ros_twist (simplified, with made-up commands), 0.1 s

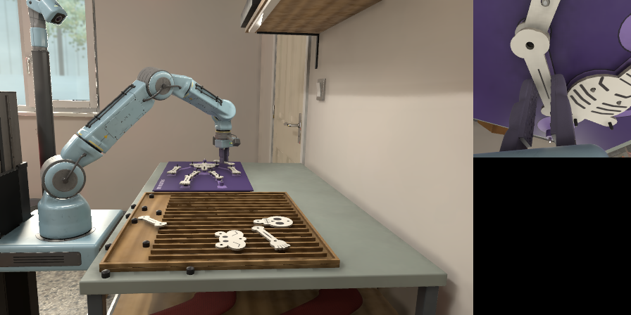R 552 345 904, 0 1 -100, -71 -70 0, 15. Base. Camera 495 -1087 1173, 8 98 -18, 100 -7 2

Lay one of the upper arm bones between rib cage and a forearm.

twist: {linear: {x: 0.000, y: 0.000, z: -0.025}, angular: {x: 0.00, y: 0.00, z: 0.00}}
gripper: {position: 0.011}
cmd_vel: {linear: {x: 0.000, y: 0.000}, angular: {z: 0.00}}
